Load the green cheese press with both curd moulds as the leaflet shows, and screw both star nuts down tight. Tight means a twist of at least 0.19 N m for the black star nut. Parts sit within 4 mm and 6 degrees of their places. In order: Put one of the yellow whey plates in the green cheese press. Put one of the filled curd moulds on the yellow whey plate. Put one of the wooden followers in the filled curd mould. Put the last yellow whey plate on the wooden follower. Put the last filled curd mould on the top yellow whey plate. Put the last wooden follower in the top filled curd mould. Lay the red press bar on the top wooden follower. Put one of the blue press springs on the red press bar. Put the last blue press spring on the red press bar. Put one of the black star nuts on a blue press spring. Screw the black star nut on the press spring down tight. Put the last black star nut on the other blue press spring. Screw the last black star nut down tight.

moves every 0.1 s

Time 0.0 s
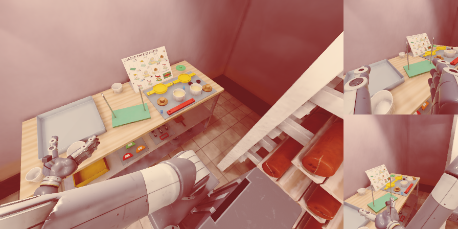C553 R385644319494513599599516503152t500408676i530590678m500590678r470590678e450558240 E464552

hold
R500499500498501504500
R499497500496503510500
R499495501493506519500
R498494502489510528500
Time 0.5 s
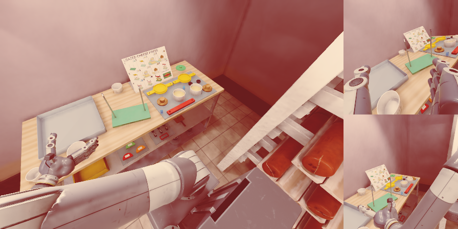C553 R385643319498520598593537495152t500408676i530590678m500590678r470590678e451556243 E464552

R498492503486513535500
R498491503484516539500
R498490503484518541500
R498490503484520541500
R497490503484522540500
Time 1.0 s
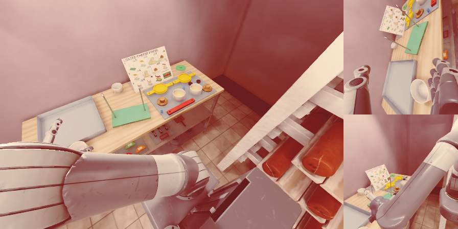C553 R383639321503549587535581454152t500408676i530590678m500590678r470590678e458545255 E464552

R497490503484524540500
R498490503484525539500
R499490503483526538500
R499490504483527536500
R499491504483528535500
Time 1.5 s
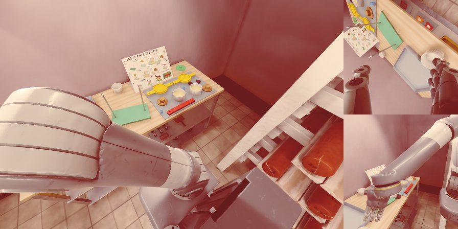C553 R382634322497574568450557435152t500408676i530590678m500590678r470590678e468535266 E464552

R499492503483530534500
R499491503483531532500
R499491503482531531500
R499492503482531530500
R500492504482532529500
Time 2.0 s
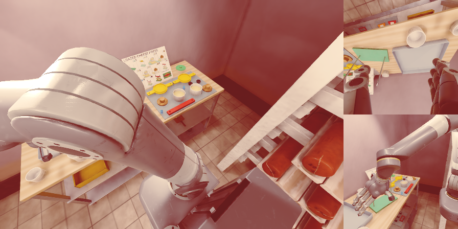C553 R381630323482586547403494475152t500408676i530590678m500590678r470590678e480528274 E464552

R500492503481532527500
R500493503481531525500
R499493503481530524500
R499493502482529523500
R499493502482528521500
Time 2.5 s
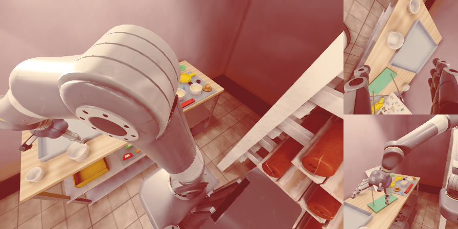C553 R380626324464588532421453540152t500408676i530590678m500590678r470590678e491525278 E464552

R500494502482527519500
R499494502482526518500
R499494502483524517500
R500495502484523516500
R500495501485521514500
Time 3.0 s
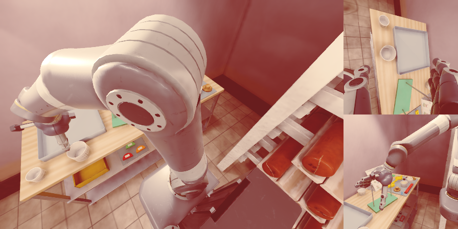C553 R379623325449583525468455583152t500408676i530590678m500590678r470590678e498523280 E464552

R499495500485520513500
R499496501486518512500
R499496501487517511500
R500496501488515511500
R500496500489514510500
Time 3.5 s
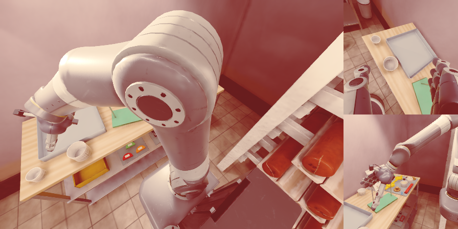C553 R378620325440576523506476597152t500408676i530590678m500590678r470590678e503522281 E464552

R499496501489513509500
R499497500489513509500
R499497501490511508500
R500497500492509506500
R500498500494507504500
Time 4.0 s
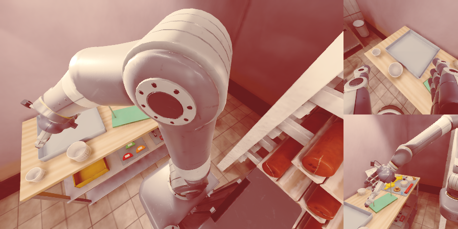C553 R378618325434572523529496596152t500408676i530590678m500590678r470590678e505522281 E464552

R500499500496505503500
R500499500498503502500
R500500500
hold
hold
hold
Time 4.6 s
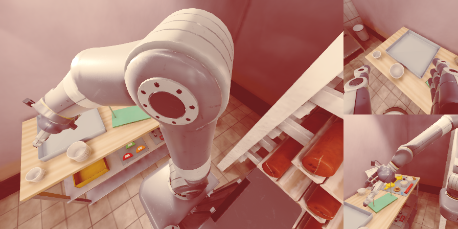C553 R378618325433571523533500595152t500408676i530590678m500590678r470590678e506522281 E464552

B500500497
B500500490
B500500480
B500500470
R501499501 B500500461
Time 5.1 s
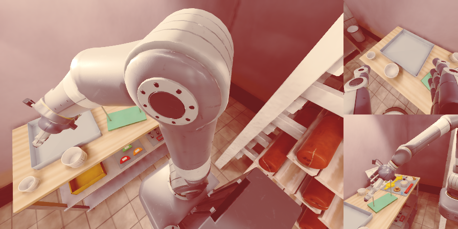C553 R378618326433571523533500595152t500408676i530590678m500590678r470590678e505522281 E464552

B500500452
R500500501 B500500444
R500500501 B500500438
B500500432
B500500428
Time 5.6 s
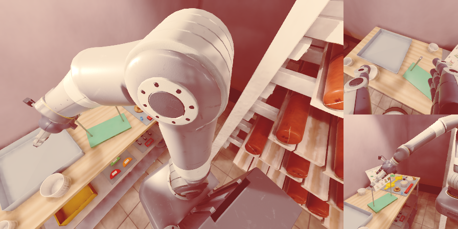C553 R378618326433571523533500595152t500408676i530590678m500590678r470590678e505522281 E464552

R501500501 B500500423
B500500421
B500500420
B500500421
B500500422
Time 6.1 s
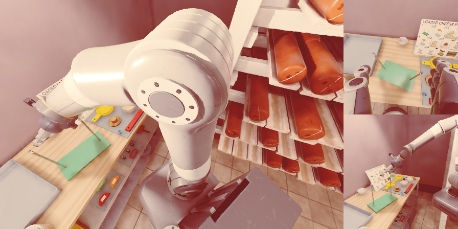C553 R378618326433571523533500595152t500408676i530590678m500590678r470590678e505522281 E464552

B500500425
B500500429
B500500434
B500500440
B500500447
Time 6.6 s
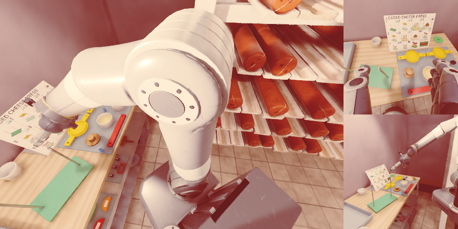C553 R378618326433571523532500595152t500408676i530590678m500590678r470590678e505522281 E464552

R500500499 B500500455
B500500464
B500500473
B500500483
R499500499 B500500493
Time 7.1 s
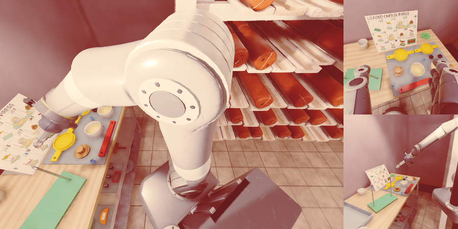C553 R378618326433571523532500595152t500408676i530590678m500590678r470590678e506522281 E464552

B506500499
B517500500
B530500501
R499501503499500500500 B542500501
B551500501
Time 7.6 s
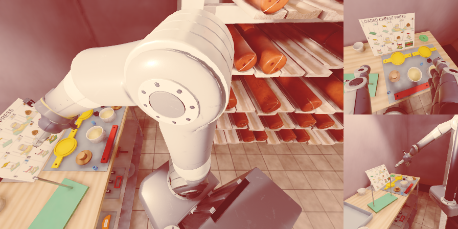C553 R377618326433571523533500595152t500408676i530590678m500590678r470590678e507522279 E464552

B557500500
B561500500
B563500500
B561500501
B555500501
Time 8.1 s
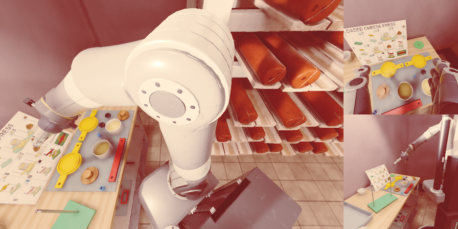C553 R378618325433571523533500595152t500408676i530590678m500590678r470590678e508522278 E464552

B547500500
B537500500
B526500500
B513500500
B503500504
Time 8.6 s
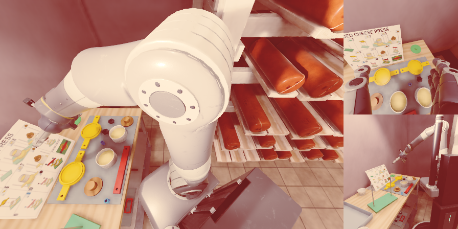C553 R378618325433571523533500595152t500408676i530590678m500590678r470590678e506522281 E464552

B499500515
B499500529
R498501500 B500500542
B500500553
B500500562
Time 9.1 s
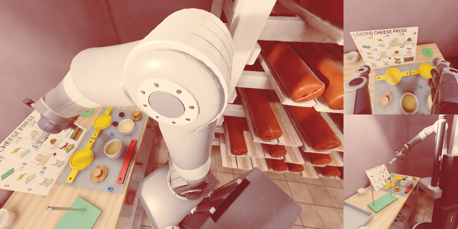C553 R377618325433571523532500595152t500408676i530590678m500590678r470590678e506522281 E464552

R500500499 B500500568
R500500499 B500500572
B500500574
B500500573
B500500569
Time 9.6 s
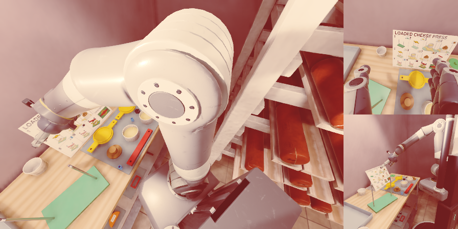C553 R377618325433571523533500595152t500408676i530590678m500590678r470590678e506522282 E464552

B500500563
B500500554
B500500542
R501500501 B500500530
B500500517
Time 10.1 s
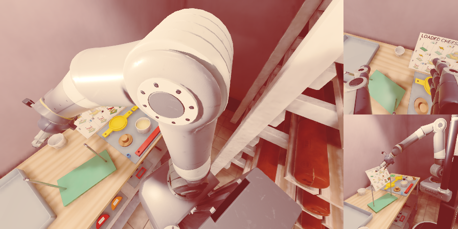C553 R377618325433571523533500595152t500408676i530590678m500590678r470590678e506522281 E464552

R501500502
hold
hold
hold
hold
R500497500
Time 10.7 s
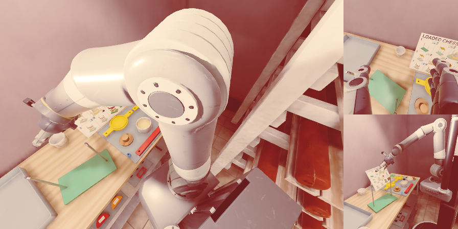C553 R377618326433571523533500595152t500408676i530590678m500590678r470590678e506522281 E464552

R500491500e500491500
R500484500e499483500
R500479500e500479500
R501476500e502480500
R500475500e502479500
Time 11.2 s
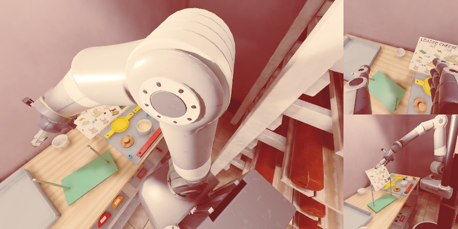C553 R378617326433571523533500595152t500408676i530590678m500590678r470590678e506522281 E464552

R500476499e501479500
R500479500e500479500
R500480501e500479500
R500480501e499480500
R500480500e500480500
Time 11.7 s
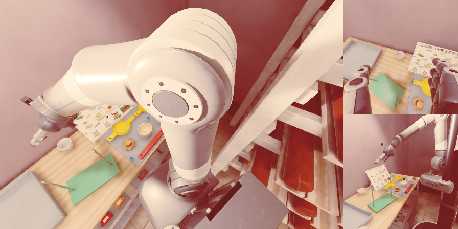C553 R377616326433571523533500595152t500408676i530590678m500590678r470590678e506521281 E464552

R500481499e500480500
R501481500e500480500
R500480500e500480500
R500480500e500480500
R500481500e499480500
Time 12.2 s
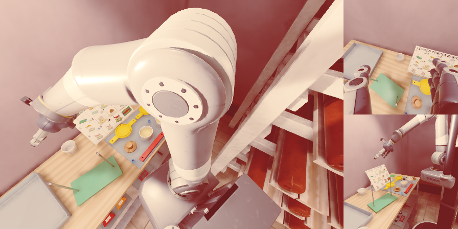C553 R377616325433571523532500595152t500408676i530590678m500590678r470590678e506522281 E464552

R500483500e498480500
R500488500e497482500
Re498490500
hold
hold
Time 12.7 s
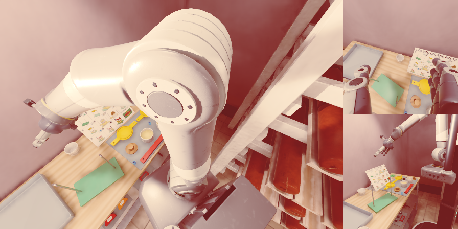C553 R377619325433571523533500595152t500408676i530590678m500590678r470590678e505522281 E464552

hold
hold
E501500
E515501
E542502
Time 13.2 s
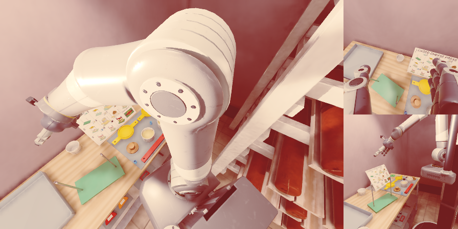C553 R379618327434571524534500594152t500408676i530590678m500590678r470590678e506522281 E464552

E576504
E607505
E628507
E635507
E629507
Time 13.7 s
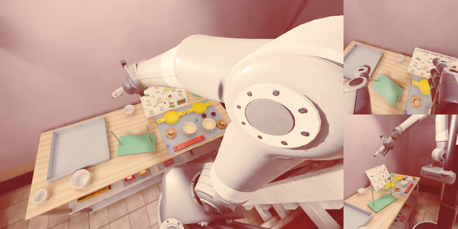C555 R459618382460571558583500556152t500408676i530590678m500590678r470590678e535521270 E500554

E608505
E576504
hold
hold
hold
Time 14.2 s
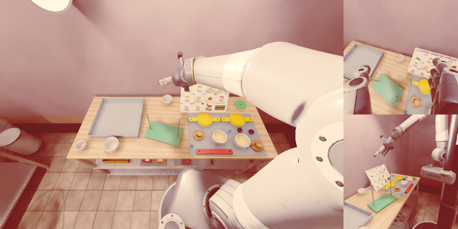C556 R510617388481571568596500526152t500408676i530590678m500590678r470590678e546521258 E519555

hold
hold
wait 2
R508505501500501500500
R517512503499503499500t500503500i500497500m500497500r500497500
R528521505498506499500t500505502i500498501m500498501r500498501
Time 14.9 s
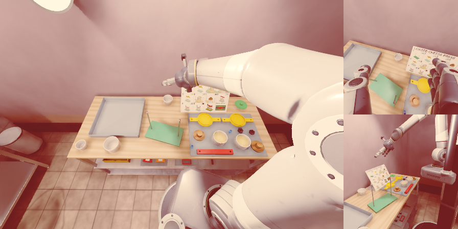C556 R516621389484572568597500523152t500409676i530589678m500588678r470588678e546521259 E519555

R535527506497508499500t500502500i500498500m500498500r500498500
R540531506496509499500t500505502i500498501m500498501r500498501
R542532507496509499500t500500499i500499499m500499499r500499499e492505522
R543532507495507499500t500503501i500499500m500499500r500499500e494506525
R542531506495505499500t500497498i500502499m500502499r500502499e498507527
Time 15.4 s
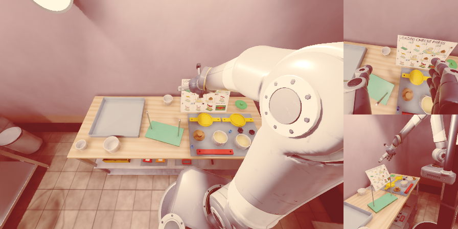C556 R538638393495577563600500508150t500413677i530587678m500587678r470587679e543523270 E519555

R540530506495503499500t500498499i500501500m500501500r500501500
R538529505495501498500
R540528504495499498500e510509528
R541529505494496499500e513511530
R543530505494493498500e519514531
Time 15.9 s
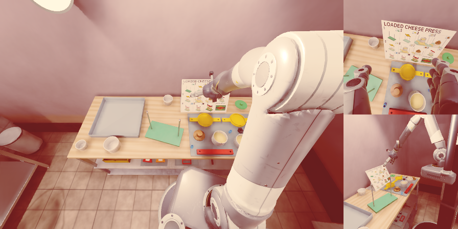C556 R560655396496584555599498511152t500411676i530588678m500588678r470588678e548528286 E519555

R545531505495490498500e525516531
R544530504495487498500
R544530503495484498500
R544530503496483498500
R544530502497483498500
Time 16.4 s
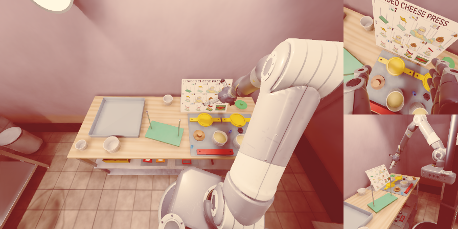C556 R584672398486589544592496538152t500411676i530588678m500588678r470588678e563539302 E519555

R543531502498484498500
R543531502499484498500
R543532501499485498500
R544532501500486499500
R543532501501488499500
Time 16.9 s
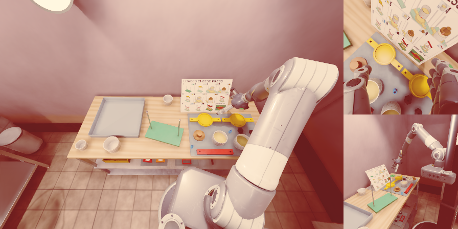C556 R605688398477590537578494562152t500411676i530588678m500588678r470588678e584556314 E519555

R544532501501490499500
R542532501501491500500
R541533501501492500500
R542534501502494500500
R542534501502495500500
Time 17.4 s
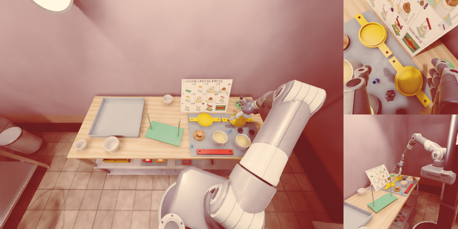C556 R631708399471590533566493575152t500411676i530588678m500588678r470588678e602578318 E519555

R539534500502497500500
R535533501502498500500
R527527501
R518520502
R509511502501500499500
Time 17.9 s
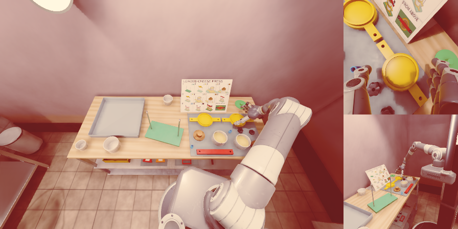C556 R646723400469589534563493577152t500411676i530588678m500588678r470588678e613601319 E519555

hold
R500500500
hold
R500500500t500501500i500499500m500499500r500499500
R499505501t500505500i500496500m500496500r500496500
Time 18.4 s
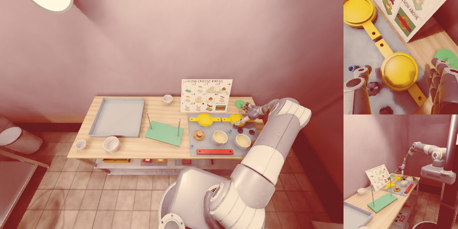C556 R646723400470589534563492577152t500411676i530587679m500587679r470587679e613602319 E519555

R497513502500501500500
R496519504i500496499m500496499r500496499
R496521505t500504499i500495499m500495499r500495499
R496519504t500510500i500489500m500489500r500489500
R497514503i500488500m500488500r500488500
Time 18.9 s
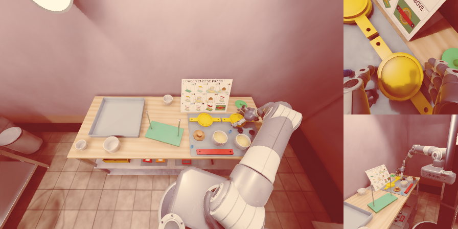C556 R644733402469589534563492577131t500421676i530576678m500576678r470576678e613610320 E519555

R499508502t500508500i500488500m500488500r500488500
Rt500506500i500495500m500495500r500502500
Rt500494500i500495500m500495500
Rt500499501i500499500m500499500r500496501
Rt500503502i500497501m500497501r500491501
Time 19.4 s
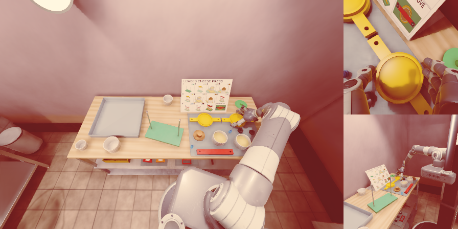C556 R644735402470589535563492577123t500421676i530567678m500568678r470573678e613612320 E519555

Rt500511502i500496501m500495501r500490501
Rt500511502
Rt500512501i500494500m500493500r500490501
Rt500512501r500489501
Rm500492500
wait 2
R493492499
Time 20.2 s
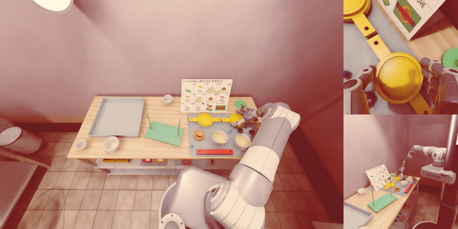C556 R644735402470589535563492577119t500423676i530560679m500566678r470572678e613612320 E519555

R485484498500501500500
R474475498
R465471496e484454503
R459469496
R456469496
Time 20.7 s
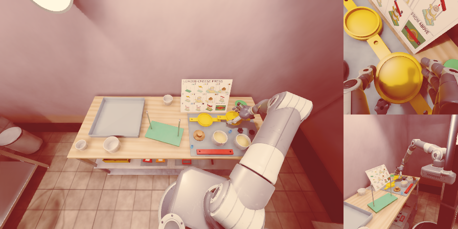C556 R631724401470589536564491576119t500423676i530560679m500566678r470572678e607591321 E519555

R456469496
R455470497
R455471497
R455471496
R455471496
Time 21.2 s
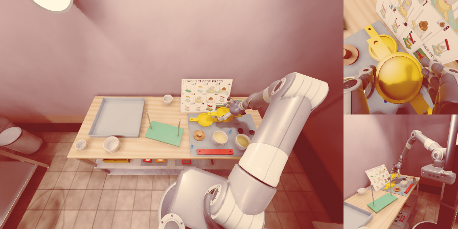C556 R604706399471589536564491576119t500423676i530560679m500566678r470572678e595569318 E519555

R455471496
R454471497
R454472497
R453473496
R454473496
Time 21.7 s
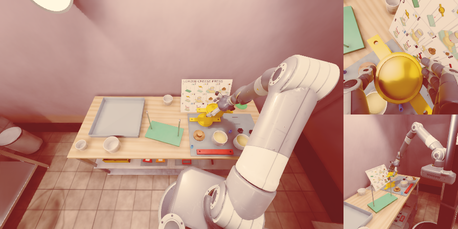C556 R579691396470589535564491576119t500423676i530560679m500566678r470572678e580553312 E519555

R454474496
R453474496500501501500
R453475496
R452476495499501500500
R451478495499502500500
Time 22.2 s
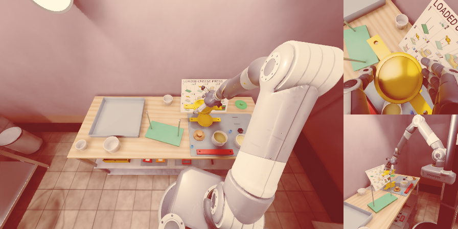C556 R553677394471589536566491575119t500423676i530560679m500566678r470572678e564541305 E519555

R451480494500502500500
R451481493500502500500
R450483491500503500500
R449487490499505500500
R449490489499506500500
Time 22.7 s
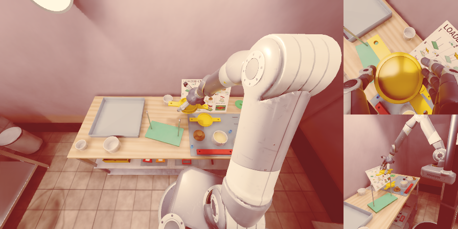C556 R526668390473589537571492570119t500423676i530560679m500566678r470572678e548534297 E519555

R448492487500506500500
R449494486500507500500
R452497484500507500500e471497486
R456499485500507500500e475498488
R467500487500506499500e478500490
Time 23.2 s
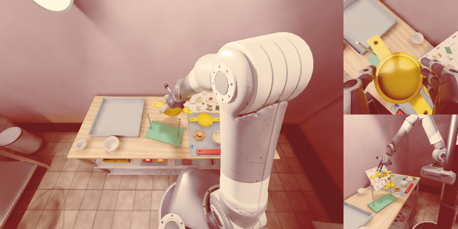C556 R499665382478589540579492560119t500423676i530560679m500566678r470572678e532532289 E519555

R479500490e483500492
R490500494500502500500
hold
R501500500
hold
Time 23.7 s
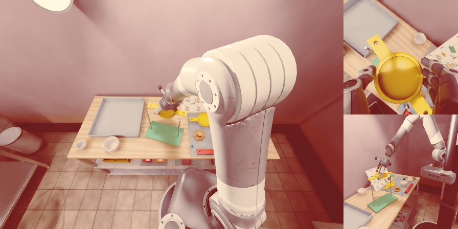C556 R493666379480589541582491557119t500423676i530560679m500566678r470572678e527532286 E519555

R499500499
R495500494
R491500489499500500500
R488501486
R487502486499500500500
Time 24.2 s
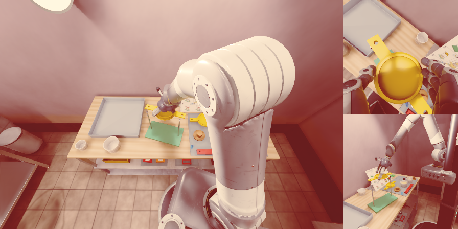C556 R489666375480589540582492557119t500423676i530560679m500566678r470572678e525532284 E519555

R491504489
R494505493499500499500
R498505497
R499504499
R501504499
